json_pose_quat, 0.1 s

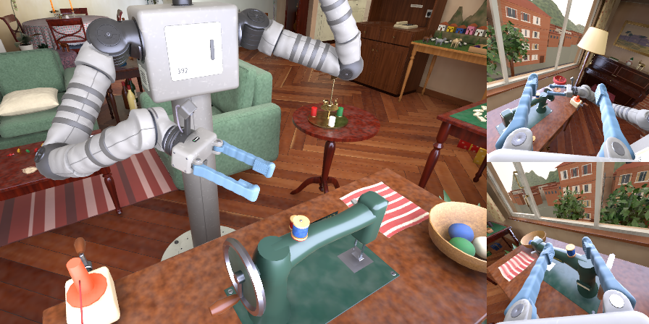R 649 -95 1064, 78 58 -22, 59 -80 0, 62. L 404 137 1365, 59 -80 -13, -79 -60 10, 124. Camera 1018 -325 1386, -74 40 -55, 48 88 -1
{"right": {"position": [0.649, -0.095, 1.064], "rotation": [0.194, -0.742, -0.245, -0.593], "gripper": 0.062}, "left": {"position": [0.404, 0.137, 1.365], "rotation": [0.330, 0.686, -0.304, 0.573], "gripper": 0.124}}

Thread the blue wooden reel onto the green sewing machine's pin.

{"right": {"position": [0.634, -0.107, 1.079], "rotation": [0.195, -0.742, -0.247, -0.592]}, "left": {"rotation": [0.329, 0.686, -0.304, 0.573]}}
